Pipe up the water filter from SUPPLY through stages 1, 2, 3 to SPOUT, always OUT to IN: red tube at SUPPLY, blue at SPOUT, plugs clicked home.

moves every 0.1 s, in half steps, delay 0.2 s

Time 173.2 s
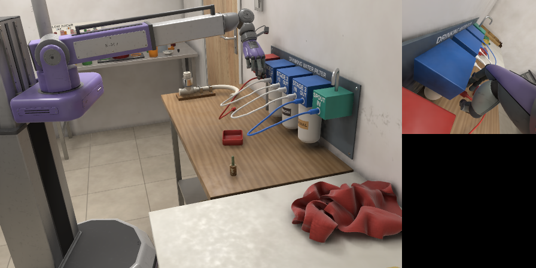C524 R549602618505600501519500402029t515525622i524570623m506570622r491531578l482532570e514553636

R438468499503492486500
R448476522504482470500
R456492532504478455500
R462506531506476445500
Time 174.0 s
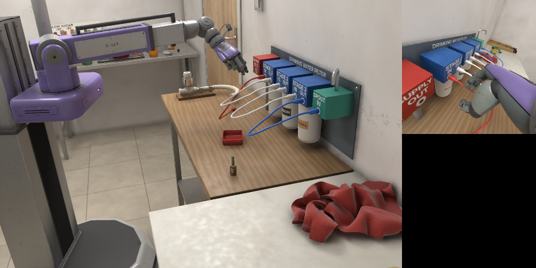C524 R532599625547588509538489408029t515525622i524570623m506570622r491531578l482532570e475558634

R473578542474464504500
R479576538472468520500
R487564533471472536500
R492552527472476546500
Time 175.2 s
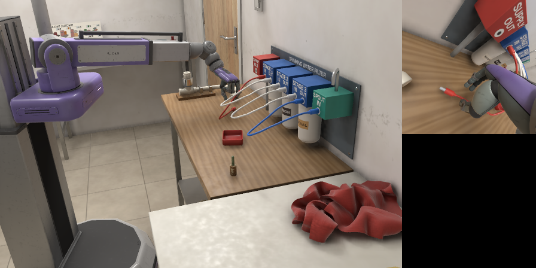C524 R522634644493599485587499451029t515525622i524570623m506570622r491531578l482532570e477580649

hold
hold
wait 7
R506510502508502497500
R514524505514502495500
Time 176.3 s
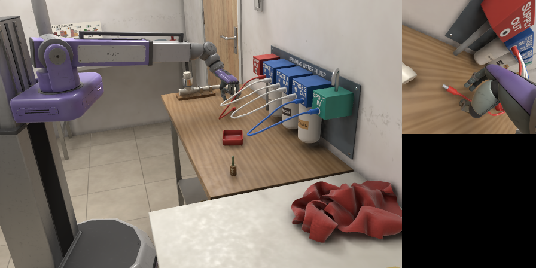C524 R521635644492598484588500452029t515525622i524570623m506570622r491531578l482532570e478582650

R514536505512502495500
R510540503508502495500
R504534502504500498500
R500526500
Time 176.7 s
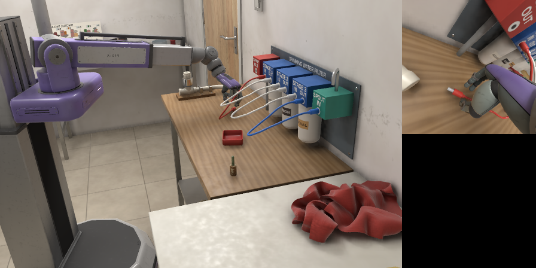C524 R524643646495599491587500451029t515525622i524570623m506570622r491531578l482532570e479587649

R498514498
R498508498
hold
hold
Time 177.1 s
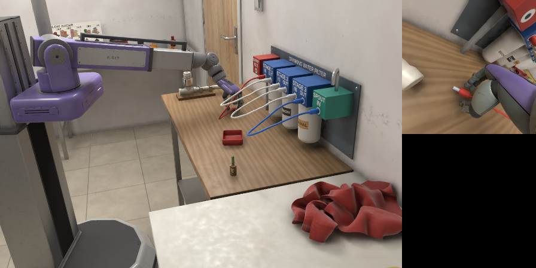C524 R524647646495600492587501451029t515525622i524570623m506570622r491531578l482532570e479591649

hold
Rt500504500i500497500m500498500
Rt500505500i500496500m500496500
Rt500505500i500496500
Rt500504500i500496500m500496500
Rt500504500i500496500m500496500
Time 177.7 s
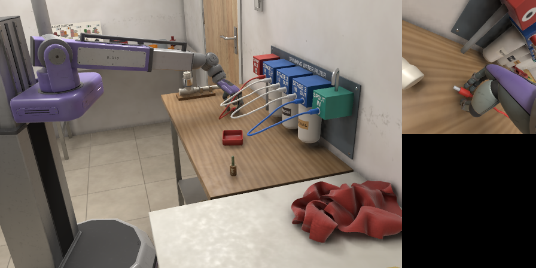C524 R524647646495600492587501451023t515529622i524567623m506567622r491531578l482532570e479591649

Rt500504500i500495499m500496500
Rt500504500i500495499m500496500
Rt500504500m500496500
Rt500499500i500503501m500496501
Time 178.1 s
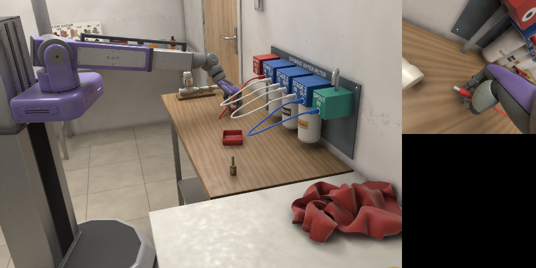C524 R524647646495600492587501451013t515533622i524562623m506562622r491531578l482532570e479591649

Rt500501499m500500501
Rt501509497i499498500m500497499r500500498l501500500
Rt501516494i499493498m499494496r500499496l501499496
Rt500509497i499496499m499496497l502499496
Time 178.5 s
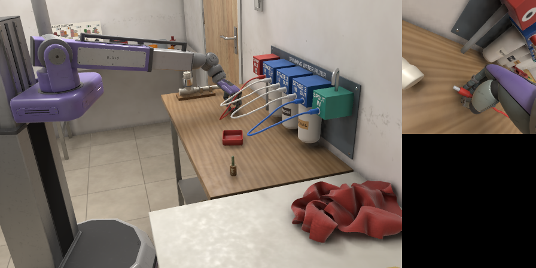C524 R524647646495600492587501451013t515534622i524564623m506560624r491531578l482532570e479591649

Rt501511497i499494499m500494498r500499496l502499496
Rt501513496i499493499m500493498r500499496l502500496
Rt502514495m500493497r500499496l501499496
Ri499492498m499492496r500499496l501499496
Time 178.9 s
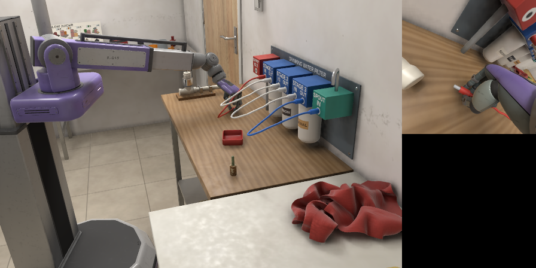C524 R524647646495600492587501451010t515536621i523562623m506560623r492530575l483531565e479591649

Rt502515494r500499496l500500497
Rr500499496l500500498
Rm500492497r500499496l500500498
Rr500500496l500500498
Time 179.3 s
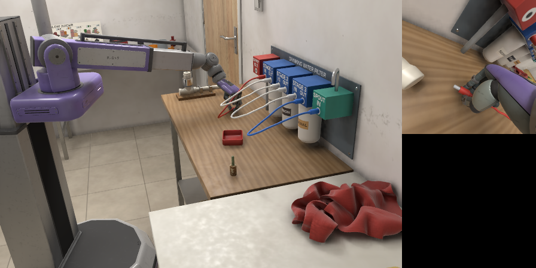C524 R524647646495600492587501451009t515537622i523562623m506559622r492529570l484530560e479591649

hold
hold
R498482498500502498500r500500497l500501500
R496466494502506496500
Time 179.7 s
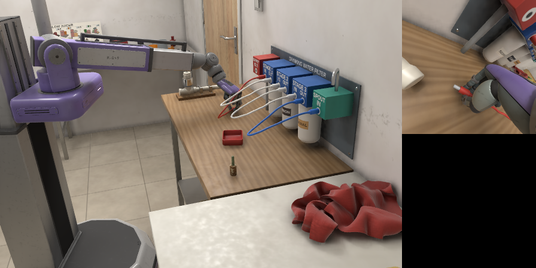C524 R524647646495600492587501451009t515537622i523562623m506559623r492528566l483530557e479591649

R493454493507514491500
R489450489511524485500
R487446487514532477500
R485448487516538473500t502516494i499492498r500501498
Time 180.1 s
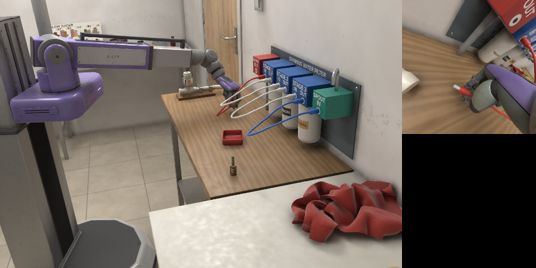C524 R524642645498600494585499447009t515537622i523562623m506559623r492528565l483531557e478587648

R487450487516542475500
R489450485516546479500t502518493i499491498m499491496
R491450485515548489500t502520491i498490497m499490495
R493446485512550499500i498489497m500489495
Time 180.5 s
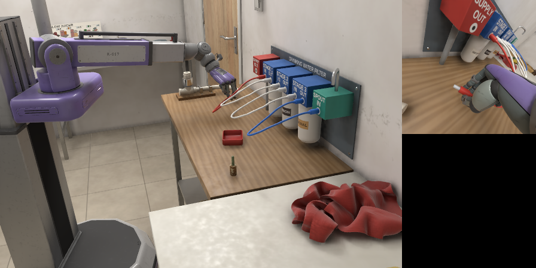C524 R522631643515599503567492426009t515537622i524562623m506559623r492529564l483531557e471580647

R499448486505548512500m500489495
R503450488502546522500t503520491
R505458492498538526500
R507468493496530526500
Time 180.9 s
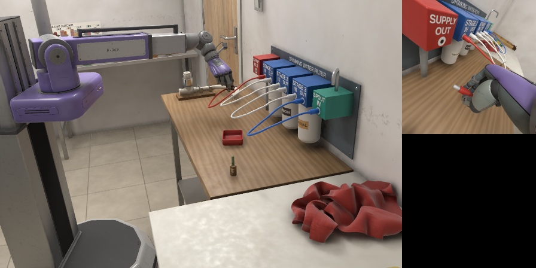C524 R521620641519598505536497407008t515537622i523562623m507559623r492529564l483531557e476570650

R508478495496520520500
R506484498497514514500
R502490498t501514494i499492498m499492497l501500500
R502494498
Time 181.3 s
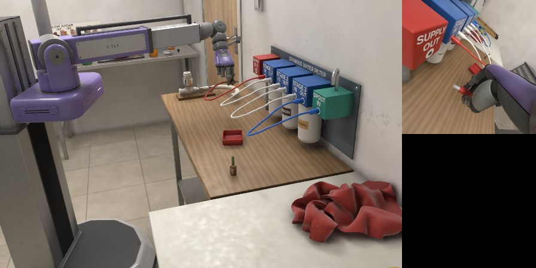C524 R522613639503600501514500401008t515537622i523562623m506559623r492529564l483531557e490563654

hold
hold
hold
hold
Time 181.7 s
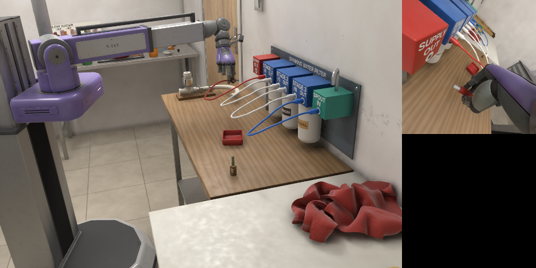C524 R522612639500600500511500401009t515537621i524562623m506560623r492529564l483531556e493561654

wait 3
R516482497502498496500
R536466497501496492500
R550462500501494488500
R556468503503494486500
R549478506503496490500t502516494
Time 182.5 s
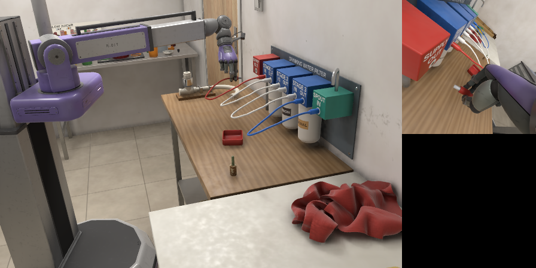C524 R528608639504600500513500401009t515537621i524562623m506560623r492529564l483531556e497557654

R537486505502498494500t502518493i499491498m500490496
R520492502t502519492i499490497
hold
R498498498
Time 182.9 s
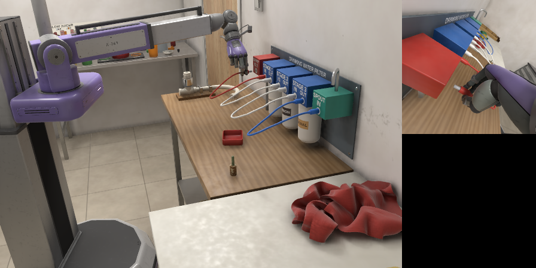C524 R538604640510599502515500401008t515537622i524562623m506560623r492529564l483531556e502555655

hold
hold
hold
R502498500
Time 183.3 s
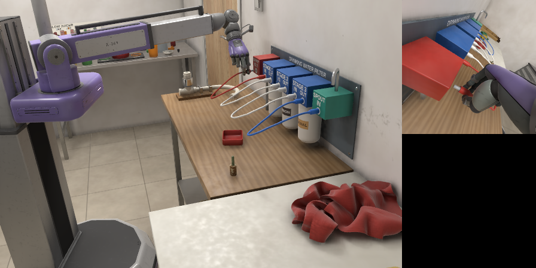C524 R538604640510599502515500401008t515537621i524561622m507560623r492529564l483531556e502555655

R506498502500498498500
R510496501
R508496501
R506498502
R504498500
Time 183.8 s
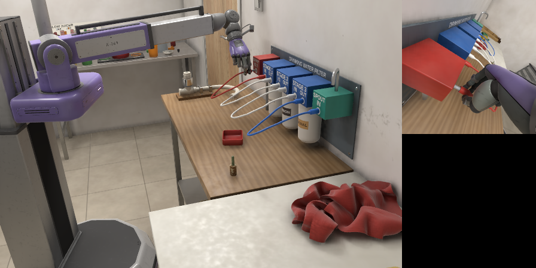C524 R540604641511599502516500401008t515537621i524561622m507560623r492529564l483531556e504555655

R504498500
R506498500t503520492m499489495
R508498501t503520491i498489497
R498498498m499488494
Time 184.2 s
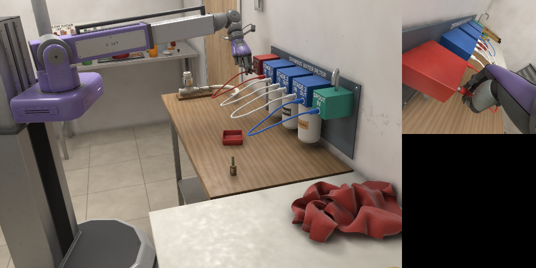C524 R541604641511599502516500401008t514537621i524561622m507560623r492529564l483531556e504555656

hold
hold
hold
hold
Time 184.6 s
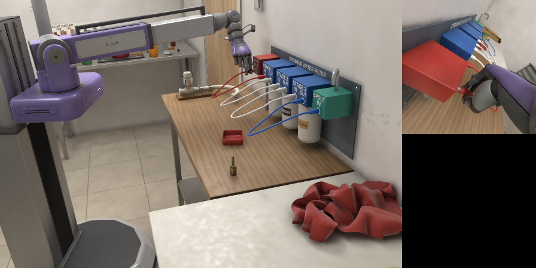C524 R541604641511599502516500401008t514537621i524561622m506560623r492529564l483531556e504555656

hold
R494496496t503517493i498491498m499490496
R488496495t504519492i498490498m499489495
R484498495t503514494i498493498m500492496
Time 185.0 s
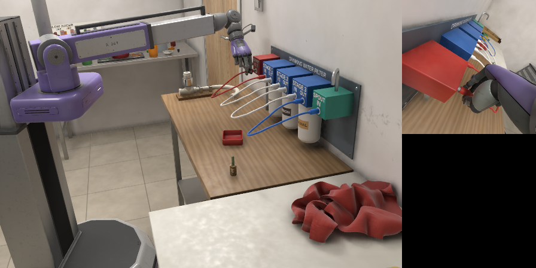C524 R541604641511599502516500401008t514537621i524561623m506560623r492529564l483531556e504555656

R486498495m500491496
Rt502515494i498492498
hold
hold
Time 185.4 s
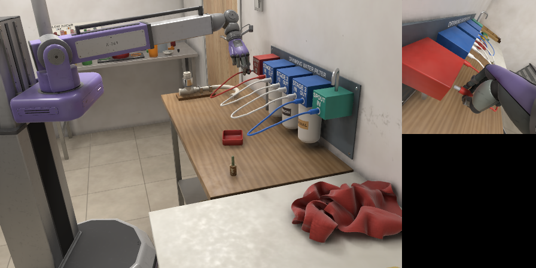C524 R538604641511599502516500401008t514537621i524561623m506559623r492529564l483531556e502555655

R500498498500502500500
R504500498500504498500
R508502497
R510500499
R508498501
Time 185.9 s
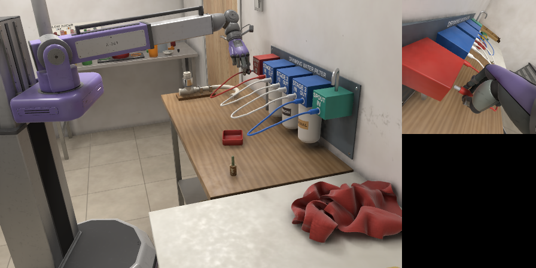C524 R539604641512599502515500401008t514537621i524561623m506559623r492529564l483531556e502555655

R506498500
R504498500
R502496500
R504496500
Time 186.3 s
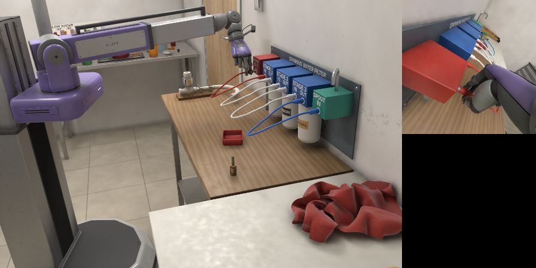C524 R541605641512599502515500401008t514537621i524561623m506559623r492529564l483531556e505556656

R506498500
R510498501
R512498501t503517494i499491498m500490496
R512498503t504519492i499490497m500489495
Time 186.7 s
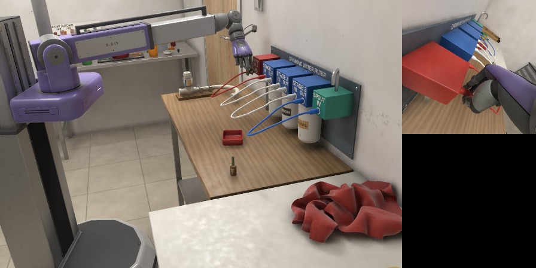C524 R542604641512599501515500401008t514537621i523561623m506560623r492529564l483531556e506556656

R494498498t504521491i498489497m499488495
hold
R494498496
hold
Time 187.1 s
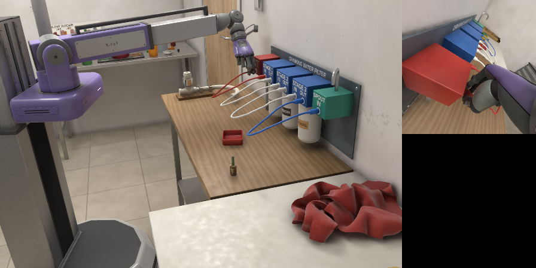C524 R543604641512599502515500401008t514537622i524561623m506559623r492529564l483531556e506556656

hold
hold
R498498498t506534481i497482494m499482490r499500500l501500502
R502498500t510547465i496472488m499473483
R504498500r500500499
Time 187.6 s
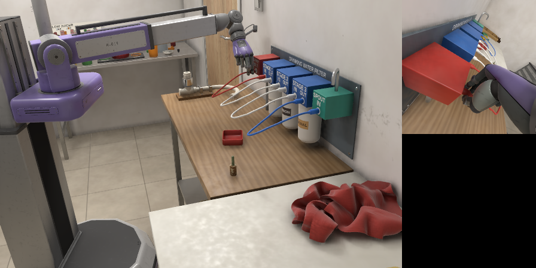C524 R543604641512599502515500401007t514537621i523561623m508559623r492529564l483531556e506556656

R506498504t509547463i496472488m495473483
R508498503t511548460i496470486m497471481l501500500
R510500503i496469486
R512502505t512548461
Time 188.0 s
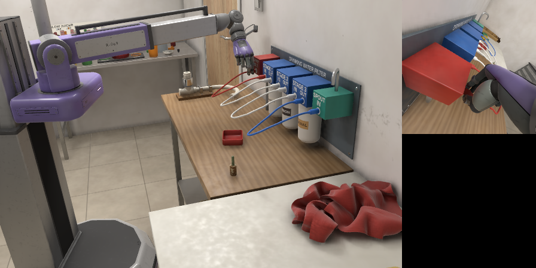C524 R543604642512599501514500401006t513539621i523561623m506559623r492529565l483531557e507556657

R517502509
R521502512
R521502512
R519502511
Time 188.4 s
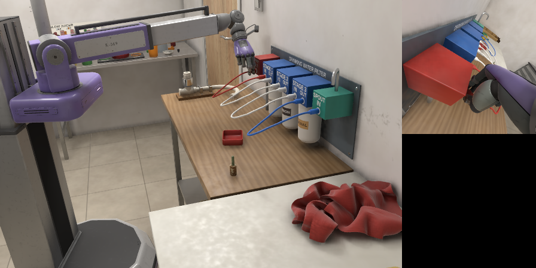C524 R545605642512599501514500401005t513540620i523562623m506559623r492529564l483531557e509556658

R521502512
hold
hold
R510502503
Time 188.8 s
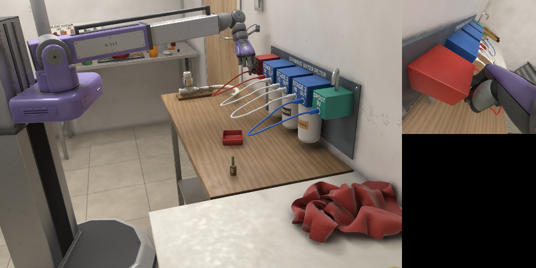C524 R545605643511599501513499401005t512541620i523562623m505560623r492529564l483531557e510556658

R500500498
R496498494
R491498491
R491498493
hold
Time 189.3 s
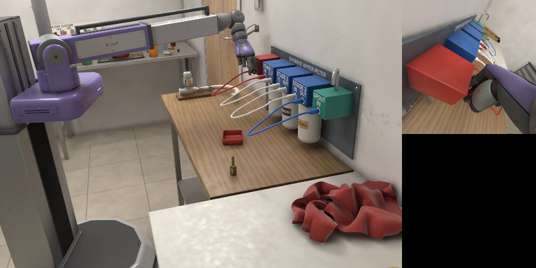C524 R544605642512599502514500401005t514540621i523562623m506559623r492529564l483531557e508556657

hold
R498496496
hold
R496496496
hold
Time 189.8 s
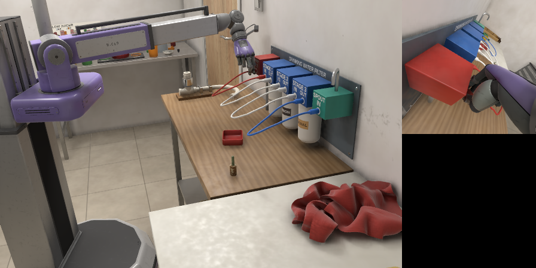C524 R544605642512599502515500401005t515540621i524562623m507559623r492529564l483531557e508556657

R498498498500500500500
hold
hold
hold
R498498498
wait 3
Rm497470480
Rt507537474i496476491m498479487r499500502l500500502
Rt502508495i499497499m499499497r499500503l500500508
Rt501482501i500513500m500516499r499501510l500501509
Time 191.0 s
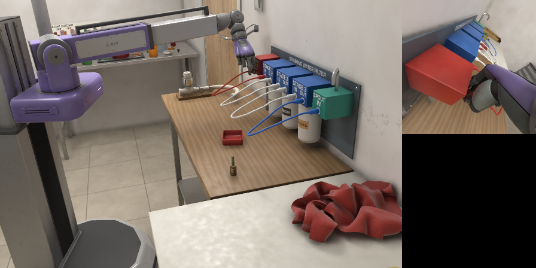C524 R544605642512599502515500401005t515540621i524562623m507559623r492529565l483531557e508556657

Rt500477502i500516500m500519500r500501507l500501511
Rt500476502i499515500m500517501
Rt500489500i499506500m500507500r500501503l500501505
Rt500498500m500501500r499501503
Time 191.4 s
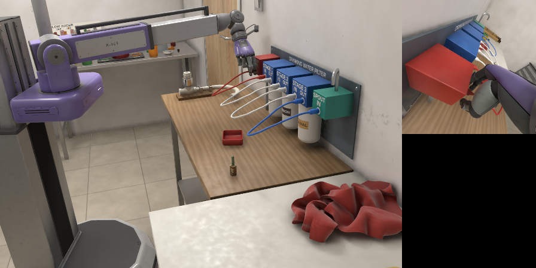C524 R544605642512599502515500401042t515519622i524577623m506577623r492530575l482531568e508556657

R498496498i500499500l500501502
R490492495m500499500
R477488490
R457476483
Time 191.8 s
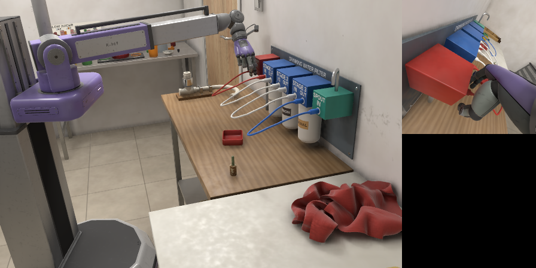C524 R544604642512599502515500401046t515517622i523578623m506578623r491531578l482532570e508556657

R438466481
R426456480502500496500
R422452478503500490500
R418448477507502481500
